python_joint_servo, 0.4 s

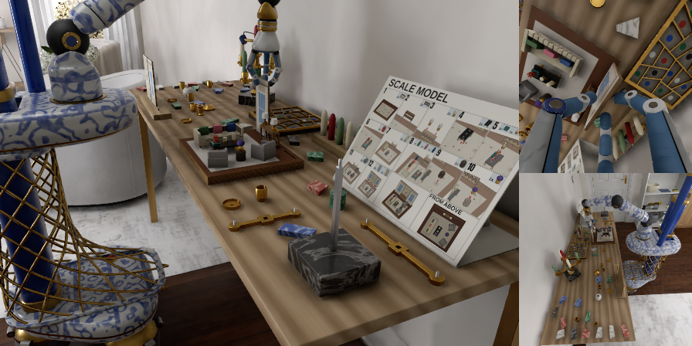R joints -8 53 -46 67 36 77 -36, 605 -147 963, -5 2 -100, 100 1 -5, 31, tips 0 -23 147, 20 12 146, -20 12 146. Torso joints 537. Base. Camera 75 -1365 1231, 36 84 -40, 92 -39 0
arm.servo_j([-0.146, 0.932, -0.806, 1.175, 0.631, 1.338, -0.629])
arm.gripper.move(0.031)
arm.move_thumb(0.000, -0.023, 0.147)
arm.move_index(0.020, 0.012, 0.146)
arm.move_middle(-0.020, 0.012, 0.146)
torso.move(0.537)
base.move(0.000, 0.000, 0.000)

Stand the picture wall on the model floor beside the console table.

arm.servo_j([-0.137, 0.890, -0.813, 1.111, 0.597, 1.432, -0.600])
arm.gripper.move(0.032)
arm.move_thumb(0.000, -0.023, 0.146)
